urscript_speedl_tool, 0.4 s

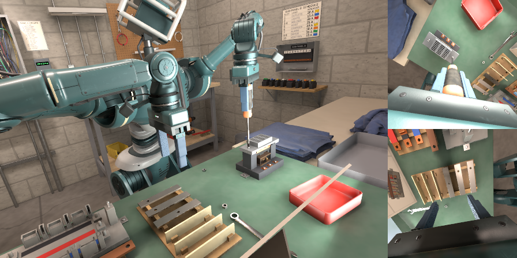R -74 228 472, 0 100 0, -59 0 81, 70. L 146 165 645, 0 100 -1, -50 -1 -87, 29. Base. Camera 401, -3 33 94, 99 10 0

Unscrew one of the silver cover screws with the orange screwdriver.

speedl(in_tool([0.000, 0.000, 0.000, 0.00, 0.00, 0.00]), a=5) # right
rq_move(92) # right
speedl(in_tool([0.000, 0.007, 0.000, 0.00, -0.02, -2.08]), a=5) # left
rq_move(255) # left
set_base([0.000, 0.000, 0.000])
